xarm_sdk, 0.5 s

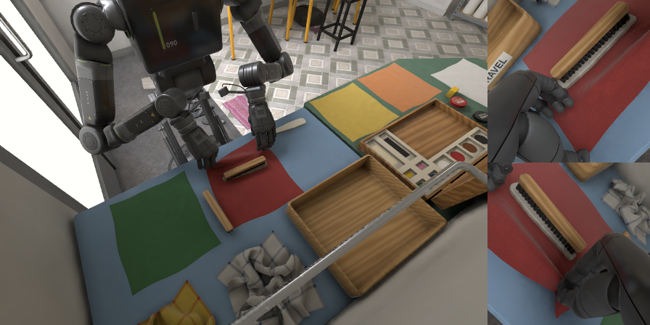R 377 -91 35, 0 0 -100, 97 26 0, 0, tips 14 40 124, 18 48 125, 4 48 126, -12 47 122, -28 49 110. L 379 91 26, -1 0 -100, -97 25 1, 56, tips 15 -11 124, 21 -82 125, 4 -82 125, -13 -82 122, -28 -84 110. Base. Camera 824 -219 663, -50 28 -82, 52 85 -2
right.set_servo_cartesian([377.2, -90.9, 35.2, -179.9, -0.2, 104.9])
right.set_gripper_position(0)
right.move_thumb(13.7, 39.9, 124.3)
right.move_index(18.2, 47.8, 124.6)
right.move_middle(4.3, 47.7, 125.6)
right.move_ring(-12.4, 47.4, 121.9)
right.move_little(-28.1, 49.4, 109.5)
left.set_servo_cartesian([379.0, 91.3, 26.0, 179.4, -0.1, -104.5])
left.set_gripper_position(494)
left.move_thumb(14.6, -11.0, 123.9)
left.move_index(20.8, -81.7, 125.3)
left.move_middle(4.2, -82.0, 125.2)
left.move_ring(-12.9, -82.0, 121.6)
left.move_little(-27.9, -83.9, 109.6)
base.move(0.0, 0.0, 0.0)

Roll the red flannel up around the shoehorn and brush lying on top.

right.set_servo_cartesian([377.3, -90.9, 35.2, -179.9, -0.2, 104.9])
right.set_gripper_position(2)
right.move_thumb(17.8, 61.7, 115.0)
right.move_index(19.4, 36.4, 119.9)
right.move_middle(4.9, 40.6, 121.8)
right.move_little(-27.9, 49.8, 109.5)
left.set_servo_cartesian([382.2, 89.6, 12.5, 179.4, -0.1, -104.5])
left.set_gripper_position(493)
left.move_thumb(14.8, -11.4, 123.9)
left.move_index(20.8, -81.1, 125.3)
left.move_middle(4.3, -81.3, 125.2)
left.move_ring(-12.9, -82.2, 121.6)
left.move_little(-27.6, -83.8, 109.6)
base.move(0.2, -0.2, 0.0)
